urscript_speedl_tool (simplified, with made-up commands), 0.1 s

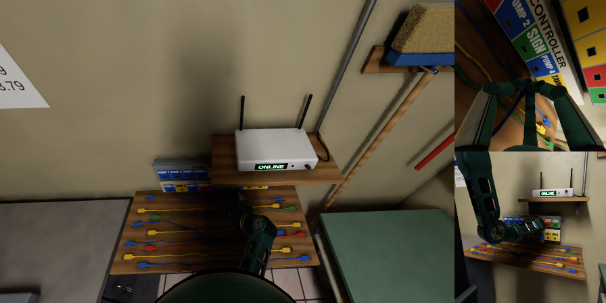R 55 766 435, -1 47 88, 87 -43 24, 6, tips 0 -15 151, 2 1 150, -14 8 151. Base. Camera 1733, 0 73 68, 100 0 0

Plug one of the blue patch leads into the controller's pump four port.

speedl(in_tool([0.000, -0.011, 0.009, 0.00, 0.00, 0.00]), a=5)
rq_move(255)
set_thumb([0.000, 0.000, 0.000])
set_index([0.000, 0.000, 0.000])
set_middle([0.000, 0.000, 0.000])
set_base([0.000, 0.000, 0.00])
